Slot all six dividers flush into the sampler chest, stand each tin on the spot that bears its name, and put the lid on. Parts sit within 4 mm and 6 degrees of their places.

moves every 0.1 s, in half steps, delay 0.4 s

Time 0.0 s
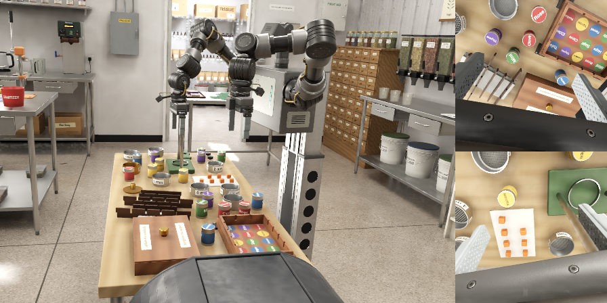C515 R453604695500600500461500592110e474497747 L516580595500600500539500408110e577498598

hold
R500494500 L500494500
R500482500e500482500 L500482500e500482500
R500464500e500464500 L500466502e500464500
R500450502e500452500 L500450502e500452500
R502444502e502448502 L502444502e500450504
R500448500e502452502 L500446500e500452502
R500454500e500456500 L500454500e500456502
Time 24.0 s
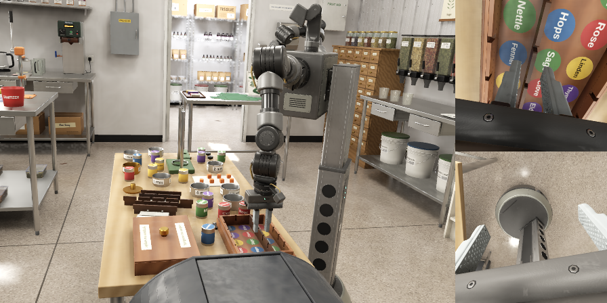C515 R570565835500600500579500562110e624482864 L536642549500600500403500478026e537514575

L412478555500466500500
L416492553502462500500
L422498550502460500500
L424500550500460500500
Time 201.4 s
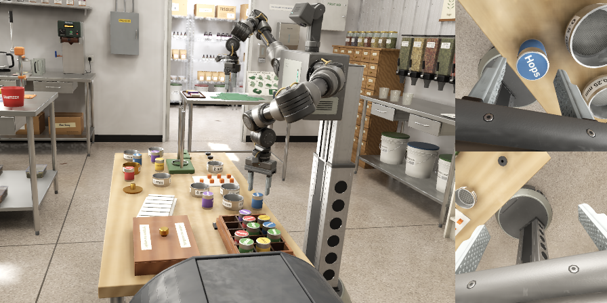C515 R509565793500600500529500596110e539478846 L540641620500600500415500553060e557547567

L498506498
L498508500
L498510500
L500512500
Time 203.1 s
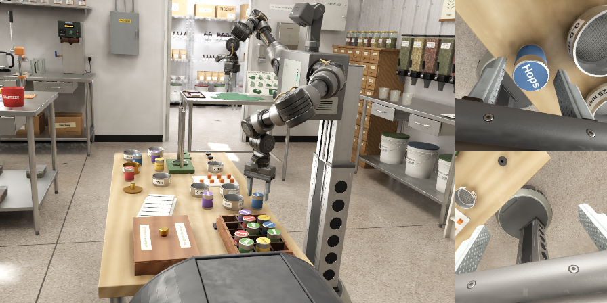C515 R509565794500600500529500596110e539478846 L539647619500600500415500553060e558550568

hold
L500500500500500500492
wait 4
L500478500
L500452500
L500422498
L501408488e503420490
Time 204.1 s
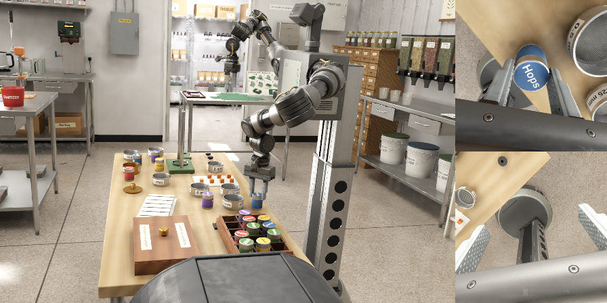C515 R509565794500600500529500596110e539478846 L539647619500600500415500553040e558550568

L498416454e537418475
L496440420e576440462
L495466398
L494482388
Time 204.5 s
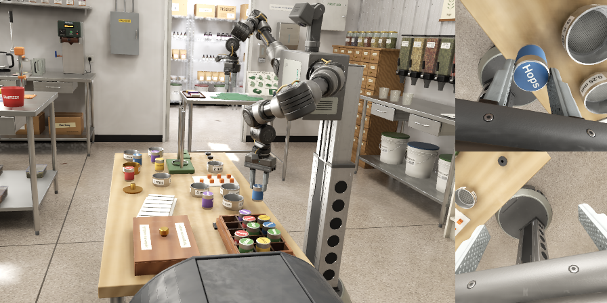C515 R509565794500600500529500596110e539478846 L539635619500600500415500553040e558545567

L494494386
L494498386
L492500388
L492500388
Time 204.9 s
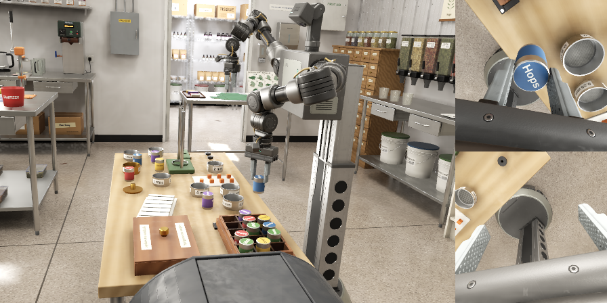C515 R509565794500600500529500596110e539478846 L538624603500600501415500553040e571532560

L494500388
L494500386
L492502386e508494499
L492502388
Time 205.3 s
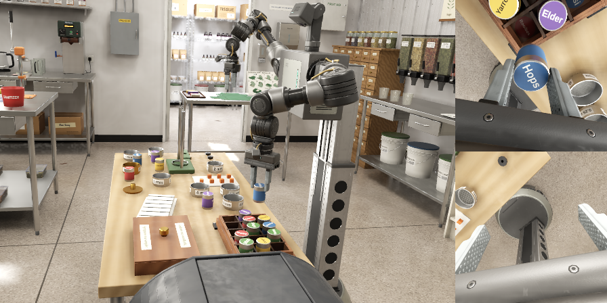C515 R509565794500600500529500596110e539478846 L536624579500600501415500553040e586532556

L490504390
L493510398
L494518422
L496524448
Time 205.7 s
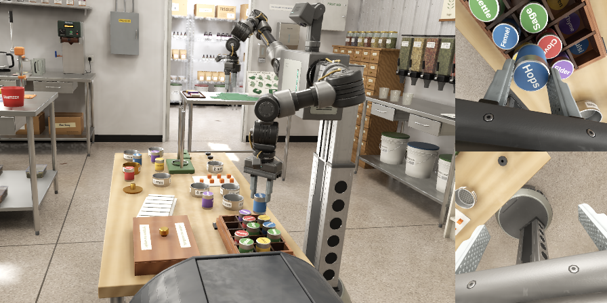C515 R509565793500600500529500596110e539478846 L535624555500600501415500553040e591532555

L497516474
hold
hold
hold
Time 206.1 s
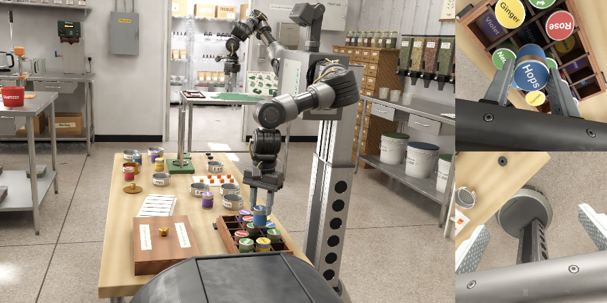C515 R509565794500600500529500596110e539478846 L534627537500600501415500553040e587533556

hold
L498512500
L498526502
L500540502
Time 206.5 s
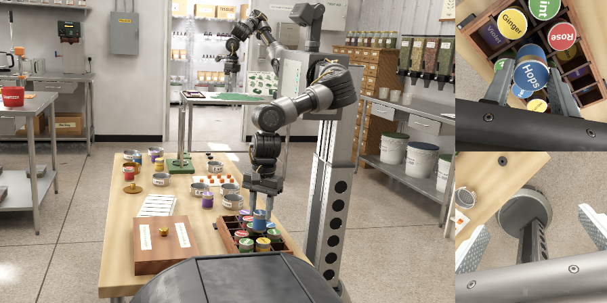C515 R509565794500600500529500596110e539478846 L534628535500600500415500553040e585534556

L502548502
L500552500
L500550500
L500540500
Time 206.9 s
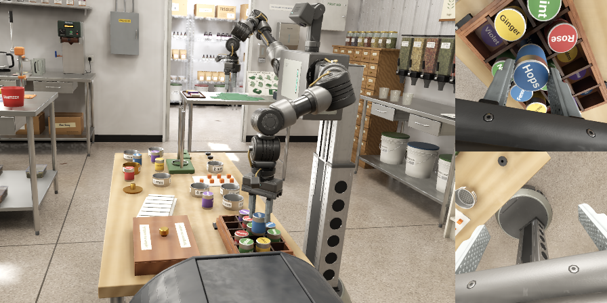C515 R509565794500600500529500596110e539478846 L534633535500600500415500553040e583536557

L500530500
L500516502
hold
L500502500
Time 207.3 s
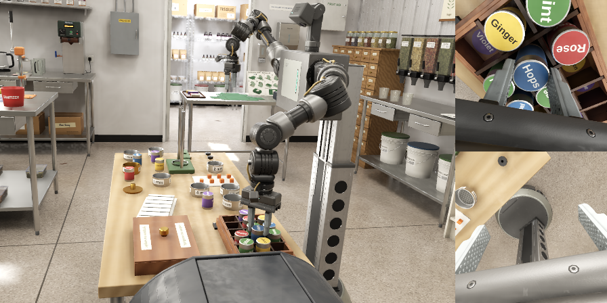C515 R509565794500600500529500596110e539478846 L534642535500600500415500553040e581539557

hold
hold
L500502500500500500516
hold
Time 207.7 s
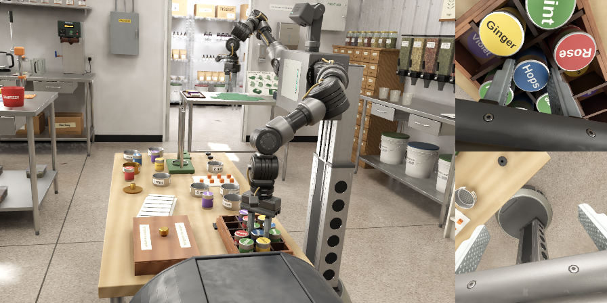C515 R509565794500600500529500596110e539478846 L534645535500600500415500553040e580541558

hold
hold
L500486500500500500504
L500466500
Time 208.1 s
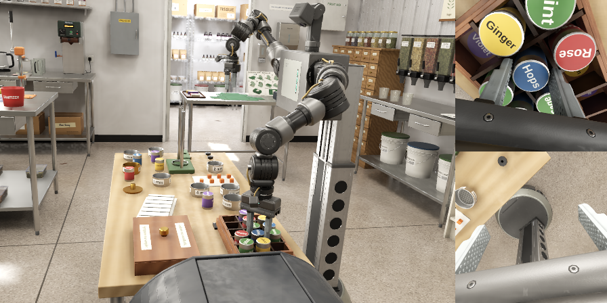C515 R509565794500600500529500596110e539478846 L534645535500600500415500553053e580541558

L492448513e514468496
L479438541
L464446569
L456466588500500500500
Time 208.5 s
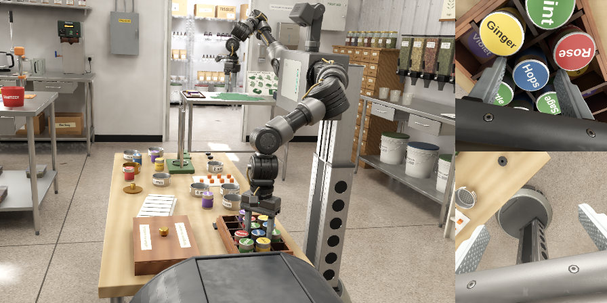C515 R509565794500600500529500596110e539478846 L534642535500600500415500553060e581540558

L450486597
L446496599
L446500599
L448500601
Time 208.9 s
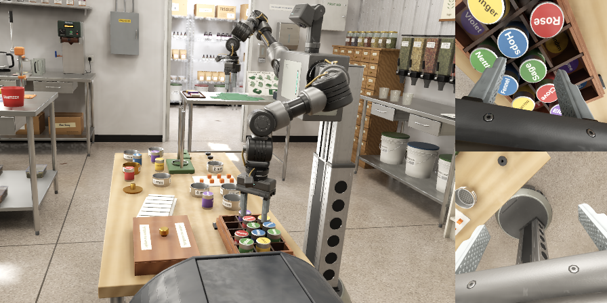C515 R509564794500600500529500596110e540479846 L529632545500600500415500553060e582535557

L448500601e434498524
L448500601
L448500601
L448500601
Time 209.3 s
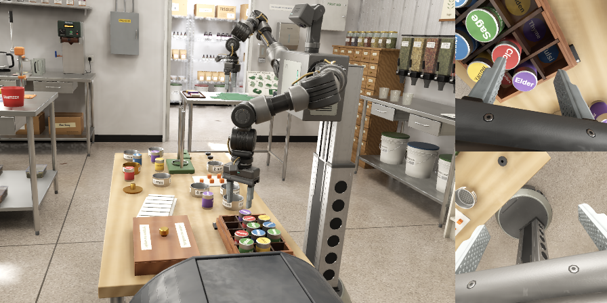C515 R509565794500600500529500596110e540479846 L516631568500600500415500553060e570535560

L446500601
L448504599
L450514599
L453526590e430516557
